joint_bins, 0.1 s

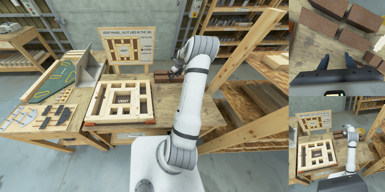R joints 14 42 84 -1 49 -44, 677 -161 128, 9 -3 -100, 50 -87 7, 50. Torso joints 543. Base. Head -2 52. Camera -1 147 718, 62 -2 -79, -4 -100 0

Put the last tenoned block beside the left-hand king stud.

133 136 113 128 134 138 117 128 128 128 128 128 128
